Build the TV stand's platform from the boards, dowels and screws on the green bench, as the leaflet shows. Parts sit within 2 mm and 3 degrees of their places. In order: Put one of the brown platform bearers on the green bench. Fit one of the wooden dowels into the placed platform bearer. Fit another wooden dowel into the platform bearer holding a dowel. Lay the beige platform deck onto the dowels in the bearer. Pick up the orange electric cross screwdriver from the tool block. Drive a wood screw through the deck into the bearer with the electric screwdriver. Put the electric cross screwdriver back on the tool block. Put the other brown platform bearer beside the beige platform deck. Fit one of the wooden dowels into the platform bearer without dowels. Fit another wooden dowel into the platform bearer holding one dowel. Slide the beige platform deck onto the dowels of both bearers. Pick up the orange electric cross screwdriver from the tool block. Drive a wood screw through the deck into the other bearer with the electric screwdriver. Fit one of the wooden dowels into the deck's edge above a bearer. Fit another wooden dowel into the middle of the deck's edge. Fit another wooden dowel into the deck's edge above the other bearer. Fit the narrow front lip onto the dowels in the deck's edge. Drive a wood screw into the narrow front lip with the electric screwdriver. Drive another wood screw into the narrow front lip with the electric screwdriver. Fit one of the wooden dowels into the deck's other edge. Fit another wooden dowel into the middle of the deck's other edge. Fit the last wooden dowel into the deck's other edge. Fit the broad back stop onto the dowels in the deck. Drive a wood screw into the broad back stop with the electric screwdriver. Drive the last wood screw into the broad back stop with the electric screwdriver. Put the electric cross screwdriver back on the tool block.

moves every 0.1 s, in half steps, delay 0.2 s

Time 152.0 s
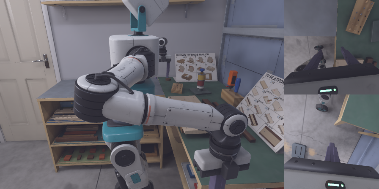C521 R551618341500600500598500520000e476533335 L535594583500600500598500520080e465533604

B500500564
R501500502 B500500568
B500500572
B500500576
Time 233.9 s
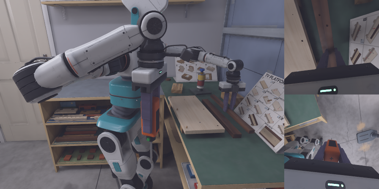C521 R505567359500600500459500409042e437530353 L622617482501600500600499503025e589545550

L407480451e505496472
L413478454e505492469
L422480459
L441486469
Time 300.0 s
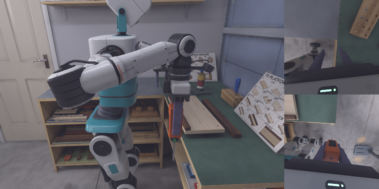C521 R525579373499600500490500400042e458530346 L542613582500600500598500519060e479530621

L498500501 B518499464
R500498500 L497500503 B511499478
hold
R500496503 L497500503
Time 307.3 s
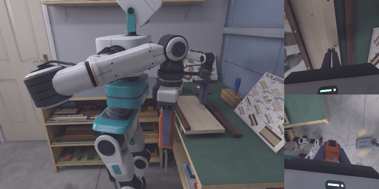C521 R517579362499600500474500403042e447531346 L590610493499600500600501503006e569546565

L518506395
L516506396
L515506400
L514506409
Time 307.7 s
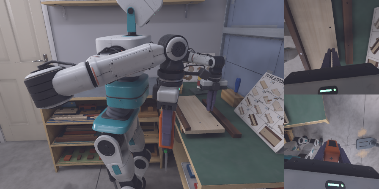C521 R517579362499600500474500403042e447531346 L593611470499600500600501503006e574547542

L512504431
L509502455
L504502480
hold
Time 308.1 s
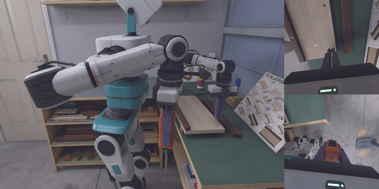C521 R517579362499600500474500403042e447531346 L596612450499600500600501503006e572547522

L501500502
hold
L500500500
hold
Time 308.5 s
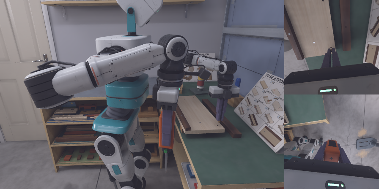C521 R517579362499600500474500403042e447531346 L597612448500600499600500503006e572547519

hold
L497512503
L495522504
L497522503
L500516503
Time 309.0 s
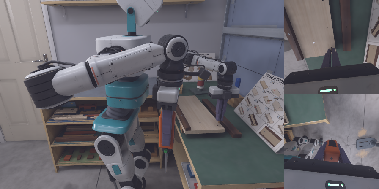C521 R517579362499600500474500403042e447531346 L596614448500600499600500503006e572547520

L500512503e502498499
L500510500
L500508500
L500508500
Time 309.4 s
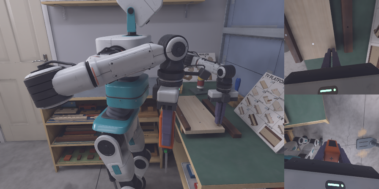C521 R517579362499600500474500403042e447531346 L596618449500600500600500503006e572549520

L500506500500500500500
hold
hold
L500510500
L500516500
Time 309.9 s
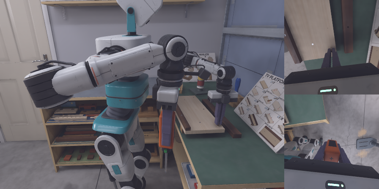C521 R517579362499600500474500403042e447530346 L596619449500600500600500503006e571549520

L500518500
L500520497
L500520497
hold
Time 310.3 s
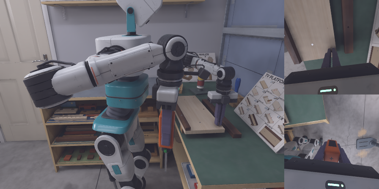C521 R517579362499600500474500403042e447530346 L596620449500600500600500503006e571550520

L500510497
L499504498500500500510
L499502498500500500508
hold
hold
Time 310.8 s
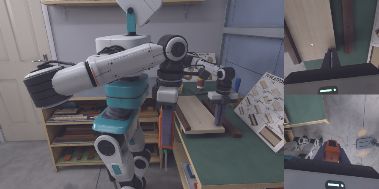C521 R517579362499600500474500403042e447531346 L596620449500600500600500503006e571550520

L500498500
L500488500
L501478502
L501480502
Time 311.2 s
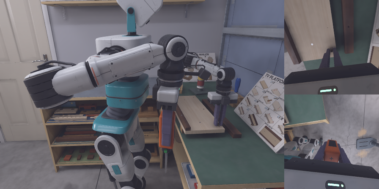C521 R517579362499600500474500403042e447531346 L596620448500600500600500503014e571550519

L500490500
L500496500
hold
L500500500500500500486
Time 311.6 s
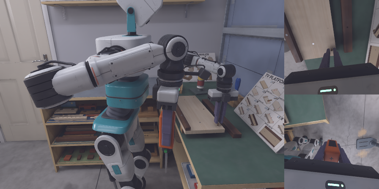C521 R517579362499600500474500403042e447531346 L596617449500600500600500503014e572548520

hold
hold
hold
hold
hold
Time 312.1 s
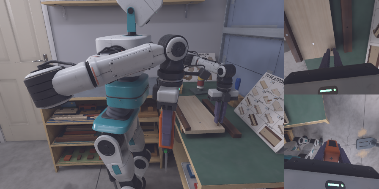C521 R517579362499600500474500403042e447531346 L596616449500600500600500503010e572548520

L500504500
L500512500
L500518500
L500522500
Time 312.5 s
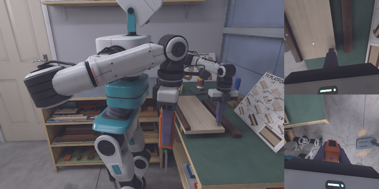C521 R517579362499600500474500403042e447531346 L596617449500600500600500503000e572548520

L500530500
L500534500
L500532500
L500534500
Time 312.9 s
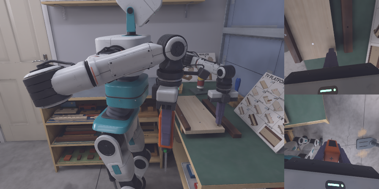C521 R517579362499600500474500403042e447530346 L596618449500600500600500503000e571549520

hold
hold
hold
hold
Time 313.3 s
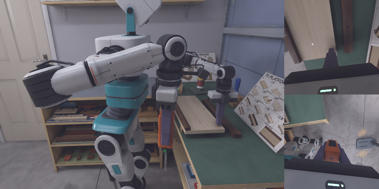C521 R517579362499600500474500403042e447530346 L596618448501600500600499503000e571550519

L497514503
L497496508
L490484538
L486474570e515490579
L484480595e512492603
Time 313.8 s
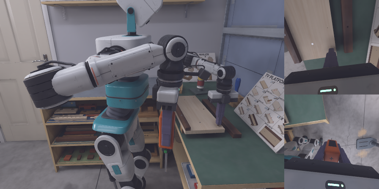C521 R518580362499600500474500403042e447531346 L596618449500600500600500503000e571550520

L482488605501500502510
L480494609501500502507
L480494609
L482494611
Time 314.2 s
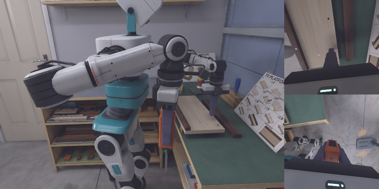C521 R518579362499600500474500403042e447530346 L593614467501600500600499503000e574549540

L482494611
L480496609
L480498609501500502505e457484597
L480498609e449482597
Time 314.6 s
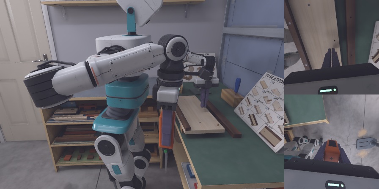C521 R517579362499600501474500403042e447530346 L589613491501600500600499503004e569548564

L480498609e441480593
L480498609
L480498609
L480500609
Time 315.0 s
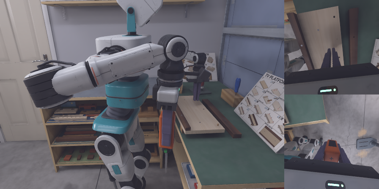C521 R517579362499600501474500403042e447530346 L584612515501600500600499503008e557545586

L483502609501500502503
L482502608
L480502609
L480502609
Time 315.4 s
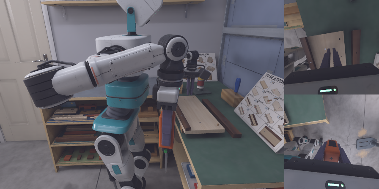C521 R517579362499600501474500403042e447530346 L580612539500600500600500503011e540540602

L482506608
L482508608
L480508609500500500503
L480508609e430476513
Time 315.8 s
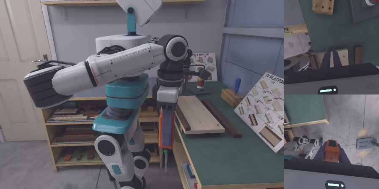C521 R517579362499600500474500403042e447530346 L576613562500600500600500503011e521532612

L482512608501500502504
L484514607
L482514608502500499500
L481512604
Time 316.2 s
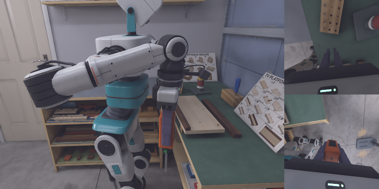C521 R517579362499600500474500403042e447530346 L572615586500600500600500503015e506527615

L483512594
L488510571
L491506548
L497502524
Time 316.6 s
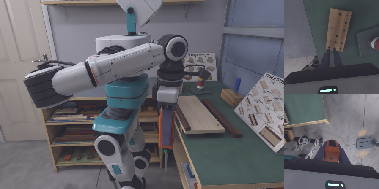C521 R517579362499600500474500403042e447530346 L568618608500600500600500503015e498523615

hold
L500502500
hold
hold
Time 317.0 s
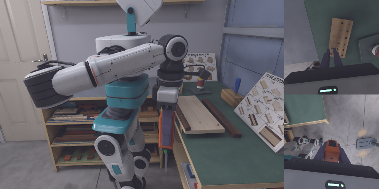C521 R517579362499600500474500403042e447530346 L567619614500600500600500503015e497522615

hold
hold
L500512500
L501526502
L501530502
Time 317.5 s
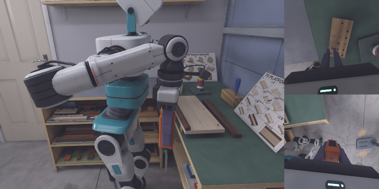C521 R517579362499600500474500403042e447530346 L567619614500600500600500503015e497522615

L500526500
hold
L500504500
hold
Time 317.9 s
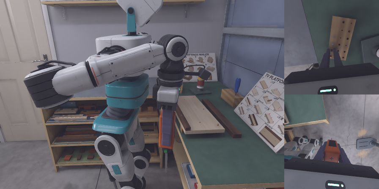C521 R517579362499600500474500403042e447530346 L567625614500600500600500503015e500523615

L500500500500500500485
hold
hold
hold
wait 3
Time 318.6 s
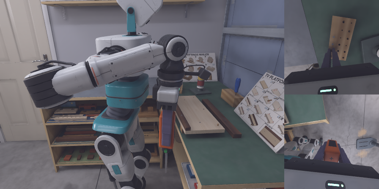C521 R517579362499600500474500403042e447530346 L567625614500600500600500503006e500523615

hold
L500486500
L500470497
L504458483
L508454464e490504501
L515462434
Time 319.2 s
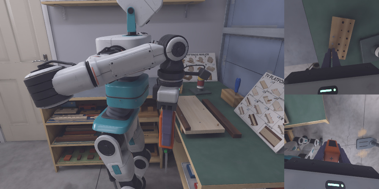C521 R517579362499600500474500403042e447530346 L567622614500600500600500503006e498523615

L521476411
L522484400
L523484398
L523486398
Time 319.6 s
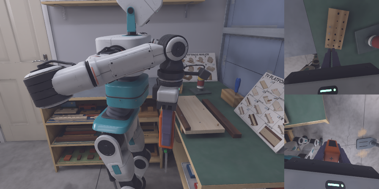C521 R517579362499600500474500403042e447530346 L570614601501600501600499503006e499524615

L523488398
L523490398
L523492398
L523496398
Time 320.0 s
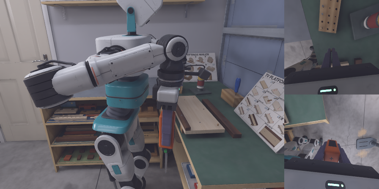C521 R517579362499600500474500403042e447530346 L575610579500600501600500503006e511528614

L523498398
L523500398
L522500397
L523502398e585524445
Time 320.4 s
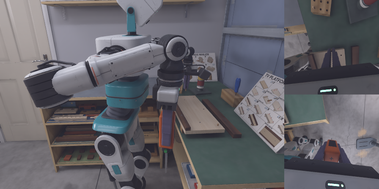C521 R517579362499600500474500403042e447530346 L580609556500600501600500503006e528535609

L523504398
L523504398
L523506398
L523506398
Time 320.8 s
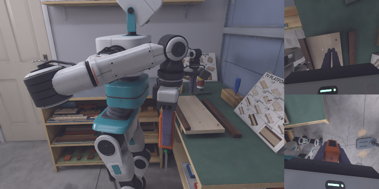C521 R517579362499600500474500403042e447530346 L585610534500600501600500503006e546541598

L522508400
L521508405
L521506414e543506424
L515504434
